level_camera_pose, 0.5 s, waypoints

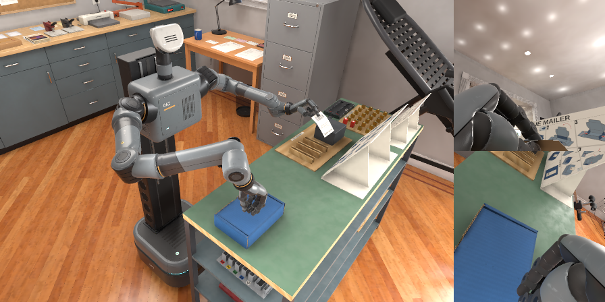R 78 775 741, -17 98 -11, 83 20 52, 0, tips 16 41 123, 24 52 125, 6 50 124, -13 52 121. L 439 751 1321, 69 30 -65, -50 85 -13, 0, tips 17 -41 123, 24 -51 124, 6 -44 65, -13 -42 58. Base. Camera 1786, 1 59 81, 100 -1 0
R519694435483598489583520552000t500500500i500500500m500500500r500500500 L610688580569530435450585487000t500500500i500500500m500500500r500500500 B500500500

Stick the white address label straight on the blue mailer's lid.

R519694435483598489583520552001t501502499i500498500 L592686549570531435446582481000t502489496i499511495m500499499r500499499
